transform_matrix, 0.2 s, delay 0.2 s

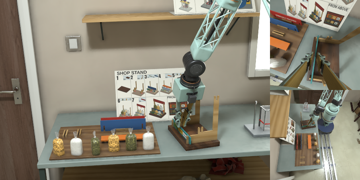R 221 -637 96, -7 -36 -93, -98 19 0, 18. Base. Camera 1064 609 743, -41 -86 -31, -90 44 -3
matrix: -0.179 -0.981 -0.068 0.221 -0.914 0.192 -0.357 -0.637 0.364 -0.002 -0.931 0.096; gripper: 0.018
base: 0.000 0.000 0.000

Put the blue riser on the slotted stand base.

matrix: 0.040 -0.999 0.008 0.258 -0.936 -0.040 -0.349 -0.677 0.349 0.006 -0.937 0.126
